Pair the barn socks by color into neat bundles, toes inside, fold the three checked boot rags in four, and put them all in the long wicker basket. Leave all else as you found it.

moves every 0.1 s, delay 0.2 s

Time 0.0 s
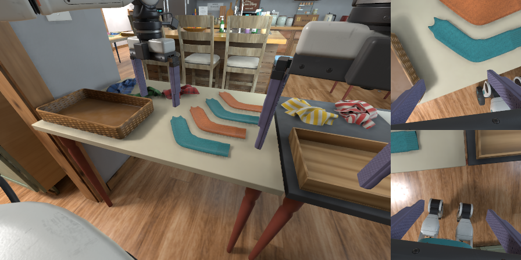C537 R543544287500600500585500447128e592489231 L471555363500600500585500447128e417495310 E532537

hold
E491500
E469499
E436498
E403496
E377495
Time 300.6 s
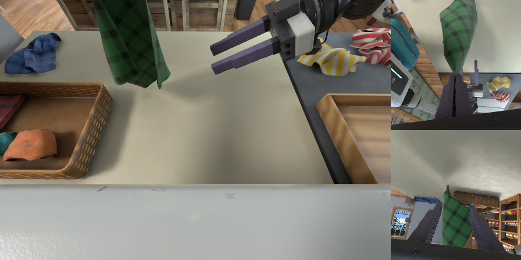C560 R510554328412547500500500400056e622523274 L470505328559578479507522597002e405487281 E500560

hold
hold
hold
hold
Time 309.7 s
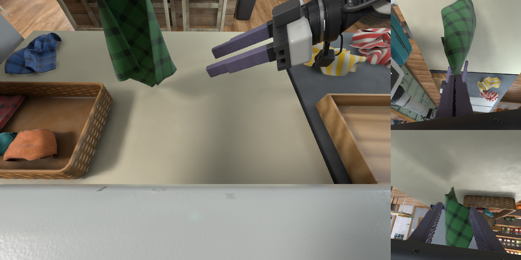C560 R509553324418553522473499404056e626515266 L471505331561578486495521598002e402487279 E500560

R498498494499510497500 L501500506500496500500
R497499495499510497500 L501500507501495500500
R497500495499510497500 L501500507501495500500
R498500496499511498500 L500500507500495500500
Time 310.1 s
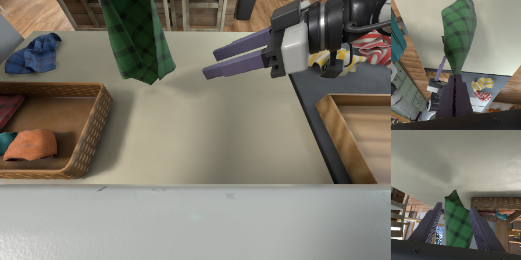C560 R508553322425556534459499409056e625505264 L471505334562578491488520597002e402486278 E500560

R498500497499511498500 L501500507500495500500
R497500499499510498500 L501501507500495500500
R496500500499509498500e490485505 L501500507500495500500
R495500500498508499500 L501500507501496500500
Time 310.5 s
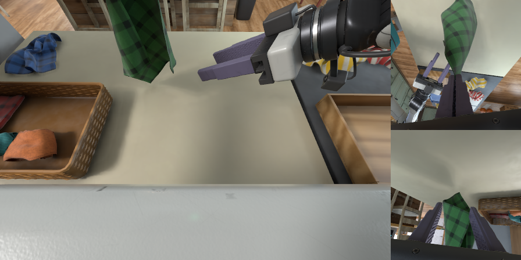C560 R507553321433559544445500417056e621496264 L472505337562578496481520596002e402486278 E500560

R495500501498509499500 L501500507501496500500
R495500501499509499500 L501500507500495500500
R494500500499509499500 L501500507500495500500
R493500500499509499500 L501500506500495500500
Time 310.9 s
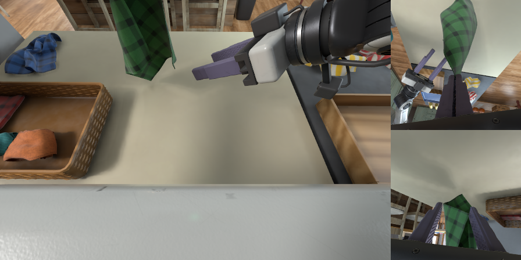C560 R505553321440561552434500424056e616492268 L472505340563578500475520595002e402485278 E500560

R493500500499509499500 L501500505500495500500
R493500500499508499500e481488510 L501499505501495500500
R493500500499508500500e480487509 L501500505501495500500
R493500500499509500500e479488510 L500500505500495500500
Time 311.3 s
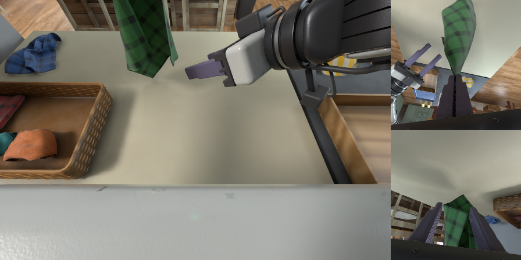C560 R502553321448563558425500434056e608488273 L473505342562578505468520593002e402485277 E500560

R493500500499509499500 L500500504500495500500
R494500501499508499500 L501500503501496500500
R494500501499508499500 L500500502501496500500
R495500500499509499500 L500500501500497500500
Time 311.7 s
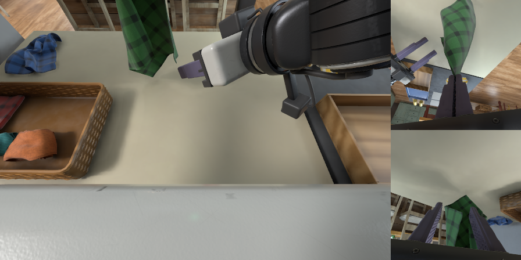C560 R499553321457564563417499444056e599483277 L473505344562578510462519590002e401484276 E500560

R495500500499509499500
R497500500499508499500
R498500500499508499500
R498500500499505499500
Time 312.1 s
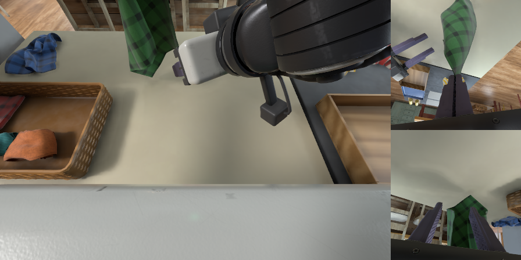C560 R497553321466566567410500456056e589479279 L473505344561578511459519589002e401484276 E500560

hold
hold
hold
hold
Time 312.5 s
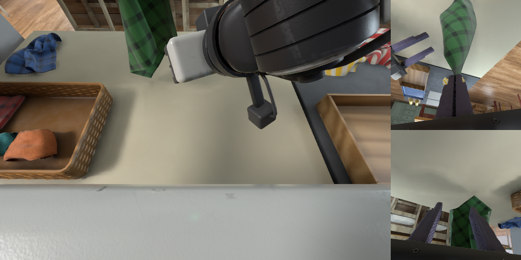C560 R496553321470567568408500460056e586478280 L473505344561578511460519589002e401484276 E500560

hold
hold
hold
hold
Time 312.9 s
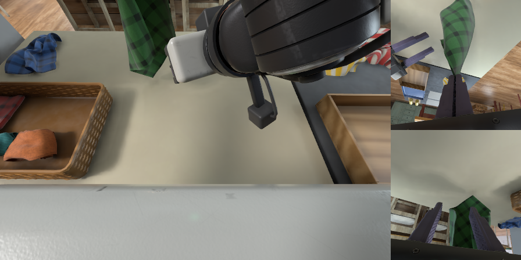C560 R496553321470567568409500460056e586478280 L473505344561578511460519590002e401484276 E500560

hold
hold
hold
hold
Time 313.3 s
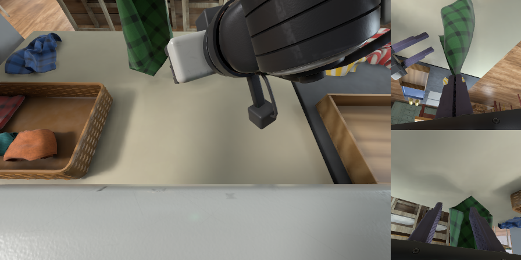C560 R496553321470567568409500460056e586478280 L473505344561578511460519589002e401484276 E500560

hold
hold
hold
hold
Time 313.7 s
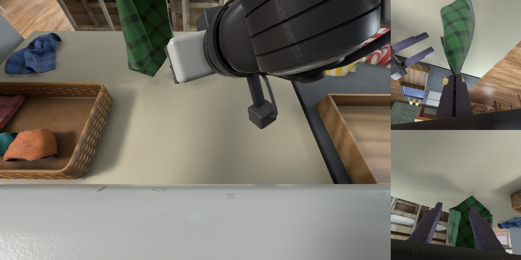C560 R496553321470567568409500460056e586478280 L473505344561578511460519589002e401484276 E500560

hold
hold
hold
hold
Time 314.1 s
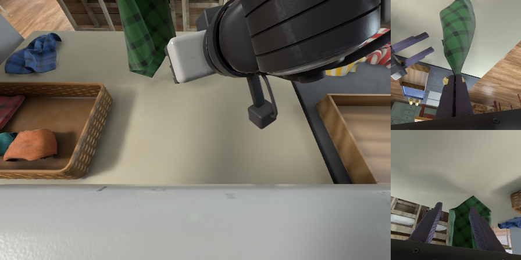C560 R496553321470567568409500460056e586478280 L473505344561578511460519589002e401484276 E500560

hold
hold
hold
hold
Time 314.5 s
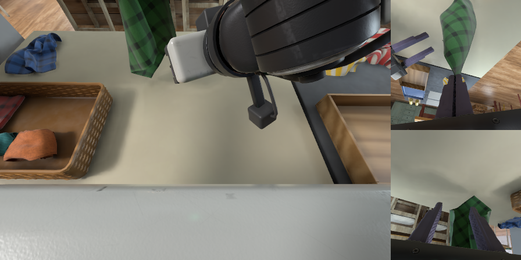C560 R496553321470567568409500460056e586478280 L473505344561578511460519590002e401484276 E500560

R498501506500500500496
R495503512500500500492e495502503
R493505518e493503506 L500500501
R491505521500500500496e492506509
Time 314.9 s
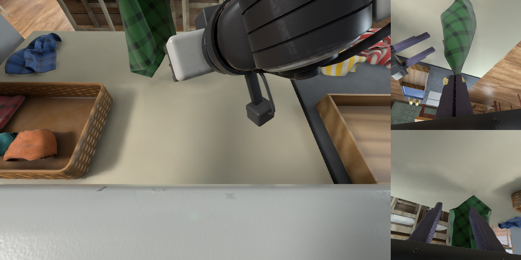C560 R495553324470567568408500460048e585479281 L473505344561578511460519589002e401484276 E500560

R491506523e491507510
R491506523500500500496
R492504519
R494503514
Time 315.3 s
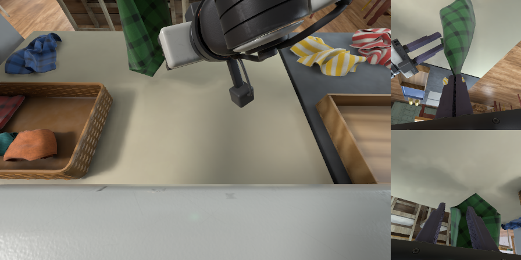C560 R491556333470567568408500460040e581482285 L473505344561578511460519590002e401484276 E500560

R497501507
R499500502
hold
R500500500500500500491
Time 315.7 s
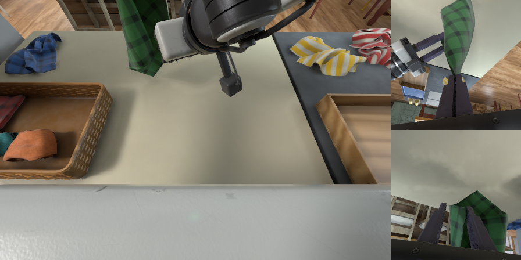C560 R490557337470567568409500460040e579483286 L473505344561578511460519590002e401484276 E500560

hold
hold
hold
hold
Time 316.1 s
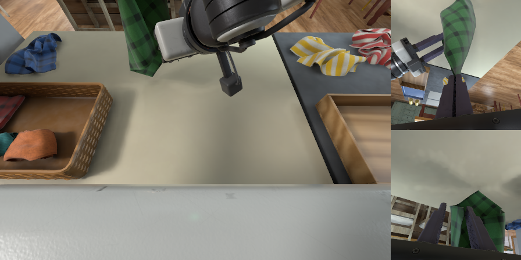C560 R490557337470567568409500460037e579483286 L473505344561578511460519589002e401484276 E500560

hold
R500500500500500500490
hold
R500500500500500500491
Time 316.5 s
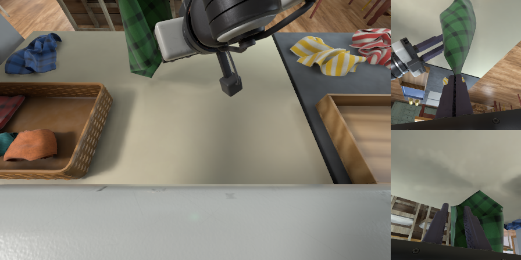C560 R490557337470567568409500460021e579483286 L473505344561578511460519589002e401484276 E500560

hold
R500500500500500500488
hold
hold
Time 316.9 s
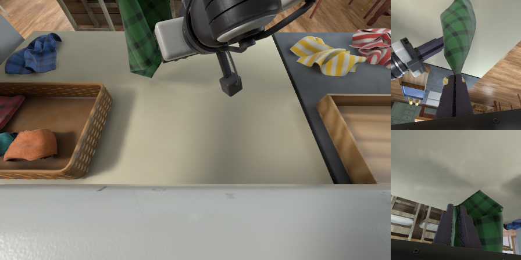C560 R490557337470567568409500460002e579483286 L473505344561578511460519589002e401484276 E500560

hold
hold
hold
hold
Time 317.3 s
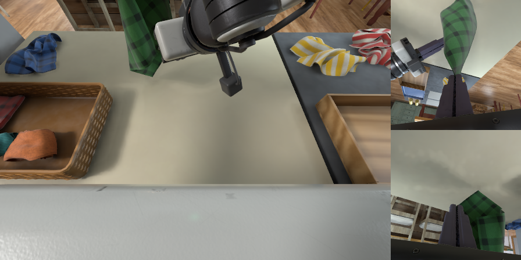C560 R490557337470567568409500460002e579483286 L473505344561578511460519590002e401484276 E500560

hold
hold
R502498499500496497500 L499501498502502500500
R505496498499492493500 L498502497504504501500
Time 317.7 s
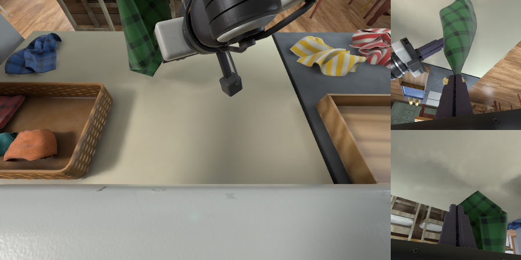C560 R490557337470567568409500460002e579483286 L473505344561578511460519590002e401484276 E500560

R508495497498491492500 L498503496505504502500
R509494496498492492500 L497504494505504502500
R510493495498491492500 L497505493505504501500e491500491
R511492495498491491500 L496505493505504501500
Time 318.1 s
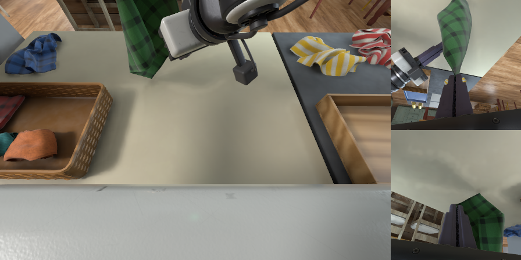C560 R493555336470572563415509449002e583481284 L472507342560579513465512593002e398485274 E500560

R513491495497491491500e510494490 L496506492505504502500
R514491495497491491500 L496507492505504502500
R514490494498491492500 L496506492505504502500
R514490494498492492500 L496506492505504502500
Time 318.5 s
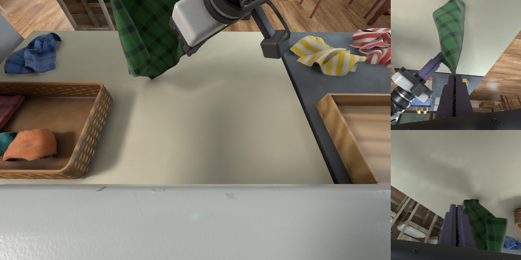C560 R498551334471578556424517437002e588479279 L471509339560579515470504595002e393485270 E500560

R514490494498491491500 L496507491505505501500
R513490494498491491500 L496507491505505501500
R512490494498491491500 L497507491505504502500
R512490494498491491500 L497506491504504502500
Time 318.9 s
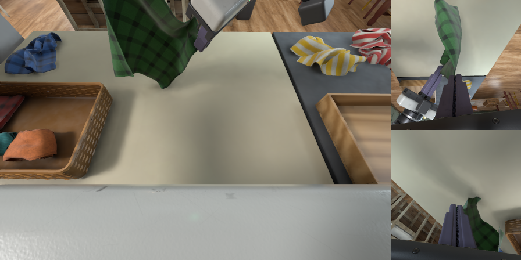C560 R504546331474583550436524427002e593479277 L469512335559579518477495597002e389488267 E500560

R511489494498492492500 L497506491504504501500
R510487494498492492500 L498506491504504501500
R510486493498491491500 L498507490504504501500
R510485493498491491500 L498507490504504502500
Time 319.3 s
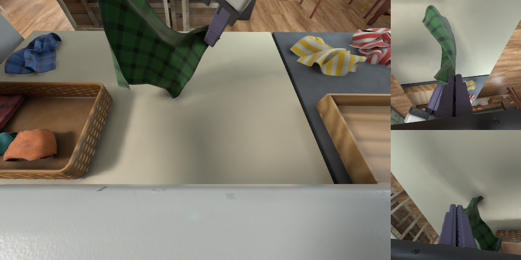C560 R509541328479587544450529419002e595478275 L468515331558579520483489598002e385490264 E500560

R510485492498491492500 L497507490504503502500
R510485492498491492500 L498507489504503501500
R510484492498492491500 L498507489504504501500
R510484492498492491500e495492495 L497508489504504501500
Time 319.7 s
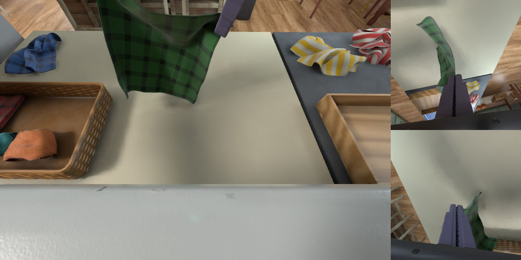C560 R514534325484591539465532412002e595477273 L467518327558579522488482598002e381493261 E500560

R509484493498491491500e495492495 L498507490504504501500
R508486493498491492500 L499506491504504501500
R507488494498491492500 L499506492504503502500
R507489495498491491500 L498505492504503502500
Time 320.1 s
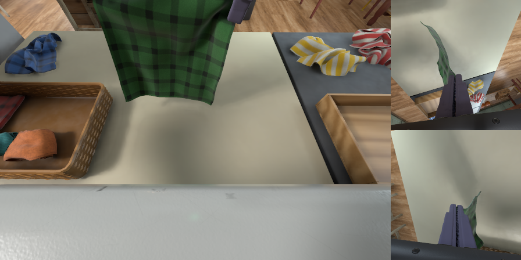C560 R518528321491593535482533407002e593474272 L466521322558578523494476597002e377496257 E500560

R506491496497492491500 L498504494504504501500
R504493497498492492500 L499503496504504501500
R502496499499495495500 L499502498
hold
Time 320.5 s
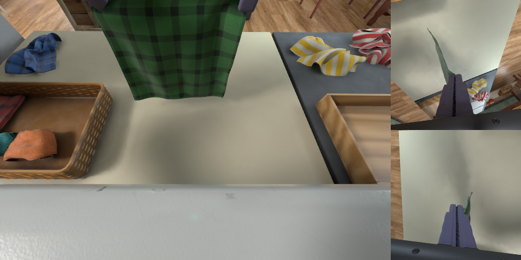C560 R520524319499595531498531405002e590473272 L466523320558578525500469595002e375498255 E500560

hold
R501501500
hold
hold
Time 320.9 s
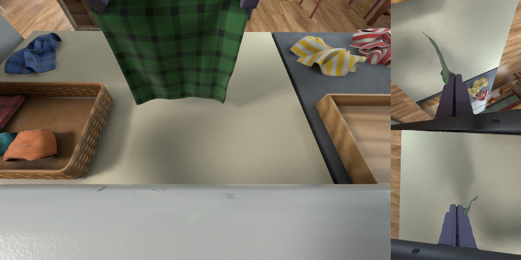C560 R520523319500595531500531405002e589473272 L466523319558578525500469595002e375498255 E500560

R501500500
hold
hold
hold
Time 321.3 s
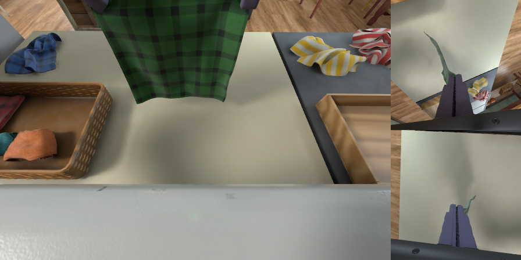C560 R520523319500595531500531405002e589473272 L466523319558578525500469595002e375498255 E500560

hold
hold
hold
hold
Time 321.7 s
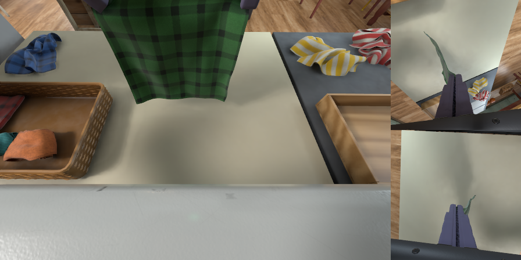C560 R520523319500595531500531405002e589473272 L466523319558578525500469595002e375498255 E500560

hold
hold
hold
hold
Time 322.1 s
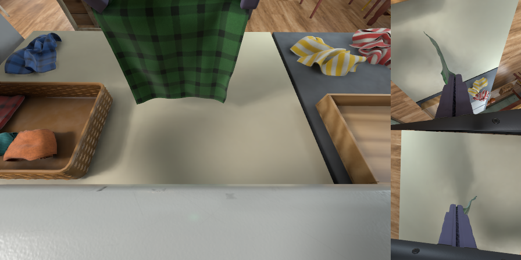C560 R520523319500595531500531405002e589473272 L466523319558578525500469595002e375498255 E500560

hold
hold
R501505501 L500505501
R501509502 L500509502
R500513503 L500513503
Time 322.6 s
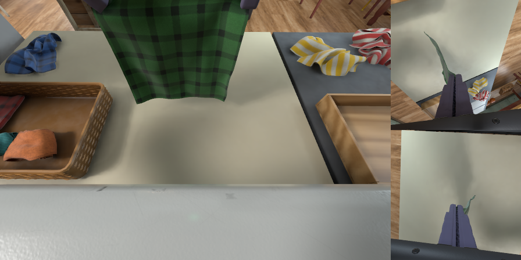C560 R520523319500595531500531405002e589473272 L466523319558578525500469595002e375498255 E500560

R500515505 L500515504e499501499
R500517508 L500518508
R500518511 L500519512
R500520515 L500521515
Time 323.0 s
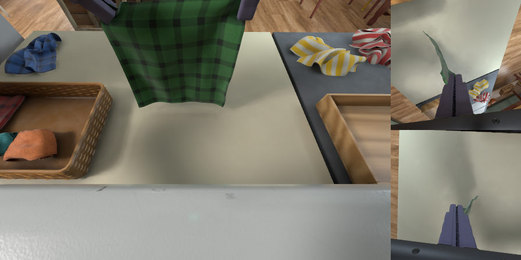C560 R520529321500595531500531405002e590475275 L466529321557578525500469595002e375499255 E500560

R501521518 L500521518
R500522519e497508509 L499521519
R500522520e496507509 L499521520
R500521521 L499521522
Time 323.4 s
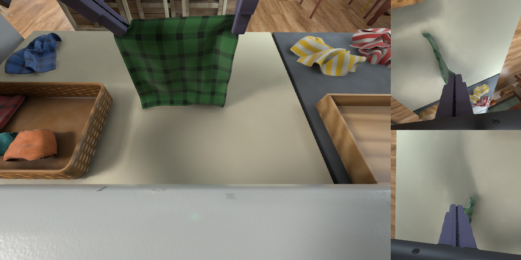C560 R520538328500595531499531405002e589479279 L466538328557578525500469595002e376501260 E500560

R501521523 L500521523
R501520524 L500521524
R500520525 L499521525
R500520526 L499520525
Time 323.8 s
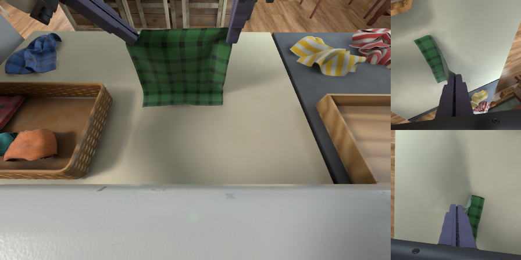C560 R520548337500595530499530405002e587484284 L466548337557578525500470595002e378504266 E500560

R500521526 L499520525e510502514
R501520526 L500519526e511503515
R500519525 L500519526
R500518525 L499519525
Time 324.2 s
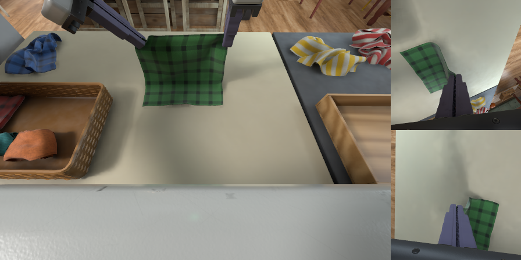C560 R520557349500595530499530405002e584489289 L466557348557578525500470595002e383506273 E500560

R500518525 L499518525
R501517525 L500517524
R501516525 L500517524
R500515524 L499516524
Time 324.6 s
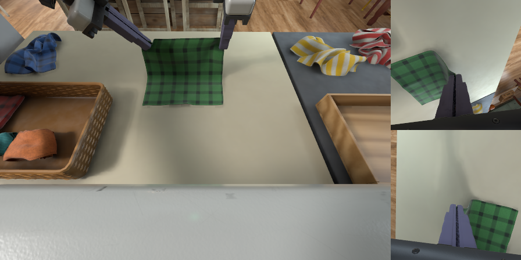C560 R520565359500595530499530405002e579496294 L466565360557578525500470595002e388510280 E500560

R500515523 L499515523
R501513521 L499513520
R501509518 L500509517
R500504510 L500504510
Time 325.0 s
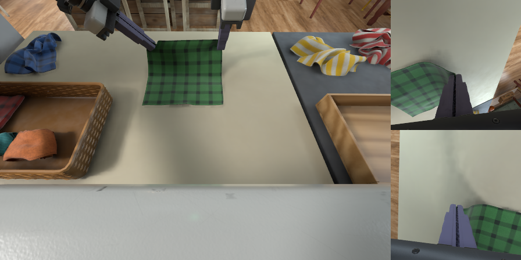C560 R520572369500595530499530405002e574502298 L466572370557578525500470595002e394515287 E500560

R500501503 L499502503
Le500496499
hold
hold
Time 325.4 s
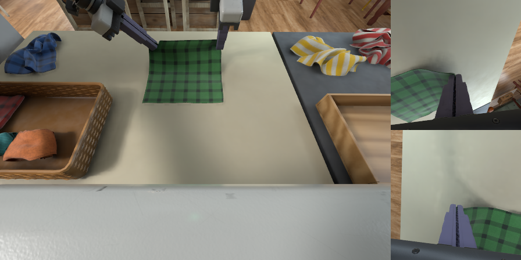C560 R520574373500595531499531405002e573503299 L466574373557578525500469595002e396515288 E500560

hold
R500495497 L499495496500500501500
R500489493 L499490492500499502500
R499485488e504486494 L499485488500499503500
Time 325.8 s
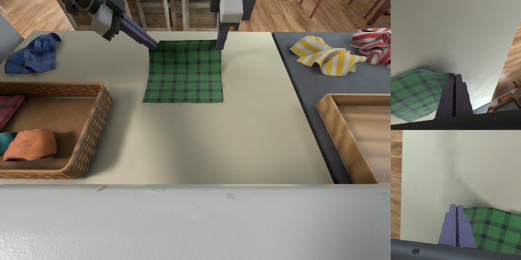C560 R520574373500595531499531405002e573503298 L466573373557578525500469595002e396514288 E500560

R499483486 L499484485500500503500
R499485485 L498485484500500503500
R499488484 L499488484500499502500
R500493482501500500500 L499493482500499502500
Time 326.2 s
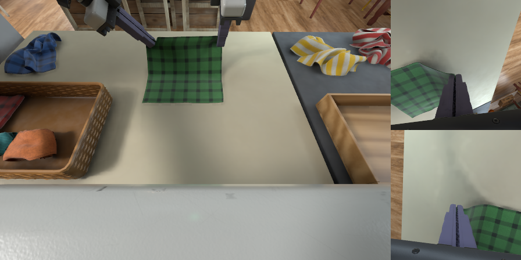C560 R520567368500595531499531405002e576497296 L466567367554580526500469595002e392509284 E500560

R500496481502500500500 L500497480501500502500
R501499480502500499500 L500498480502500502500e490491487
R501499479503500499500 L499499479501499503500
R500500478503500500500 L500499479501499503500
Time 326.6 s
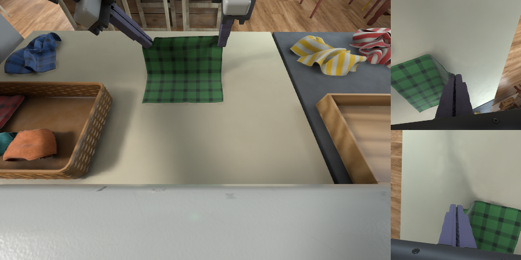C560 R520564360500594533499533406002e580493292 L466564359551581528500468595002e388505278 E500560

R500500478503500500500 L500501479501500502500
R500505479504499500500 L499506478502500502500
R500510479505500500500 L499510478503499502500
R501514478506500500500 L500513479503499503500
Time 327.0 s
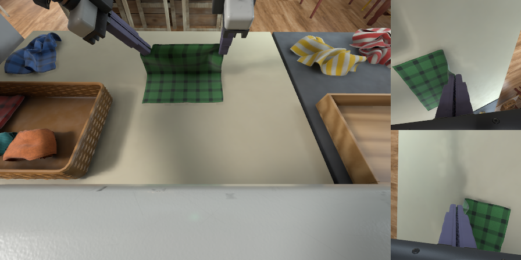C560 R520564350500592539499539408002e585490289 L466564350548582530500465594002e383503272 E500560

R501516479506500500500 L500517479503499503500
R500519479505500500500 L500519479503499502500e493499490
R500521480505500500500 L499520480502499502500
R500519482505500500500e497499501 L500519482502500502500e494506495
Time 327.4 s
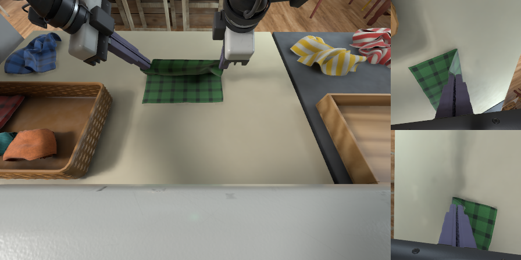C560 R520571341500588547499547412002e588489287 L466571341545582535500461592002e379503267 E500560

R500516486504500500500e496499501 L500515486502500502500e494511497
R500508492 L499509492e496508498
L500503497
hold
